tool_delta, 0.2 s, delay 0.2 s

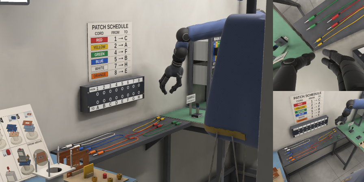R 191 463 2531, -22 90 37, -94 -10 -34, 20, tips 0 -22 177, 15 21 178, -15 21 178. Base. Camera 1481, 0 18 98, 100 0 0

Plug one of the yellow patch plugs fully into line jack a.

R496493536501505535501t500500500i500501500m500501500 B500500500
